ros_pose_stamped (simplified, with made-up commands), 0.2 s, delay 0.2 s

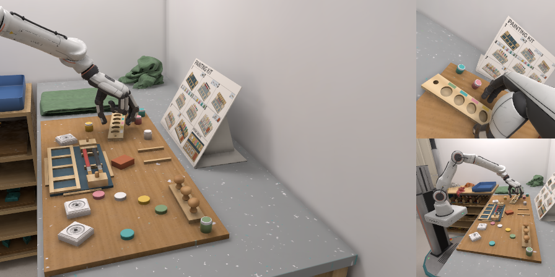R 609 447 855, 0 0 -100, 100 2 0, 68, tips 21 22 176, 34 111 178, 9 111 178, -14 57 94, -31 56 85. Base. Camera 733 -1030 1416, 14 91 -40, 99 -14 4
pose: {position: {x: 0.6086, y: 0.4471, z: 0.8551}, orientation: {x: -0.702, y: -0.712, z: 0.001, w: 0.000}}
gripper: {position: 0.0679}
thumb: {thumb_x: 0.0210, thumb_y: 0.0219, thumb_z: 0.1764}
index: {index_x: 0.0339, index_y: 0.1108, index_z: 0.1782}
middle: {middle_x: 0.0090, middle_y: 0.1113, middle_z: 0.1781}
ring: {ring_x: -0.0140, ring_y: 0.0573, ring_z: 0.0940}
little: {little_x: -0.0306, little_y: 0.0557, little_z: 0.0848}
base: {forward: 0.0000, left: 0.0000, turn_left: 0.000}

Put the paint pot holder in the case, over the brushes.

pose: {position: {x: 0.6091, y: 0.4591, z: 0.8587}, orientation: {x: -0.702, y: -0.712, z: 0.001, w: 0.000}}
thumb: {thumb_x: 0.0213, thumb_y: 0.0226, thumb_z: 0.1764}
index: {index_x: 0.0338, index_y: 0.1106, index_z: 0.1782}
middle: {middle_x: 0.0089, middle_y: 0.1106, middle_z: 0.1780}
ring: {ring_x: -0.0140, ring_y: 0.0573, ring_z: 0.0941}
little: {little_x: -0.0303, little_y: 0.0557, little_z: 0.0845}
base: {forward: -0.0001, left: -0.0001, turn_left: 0.000}
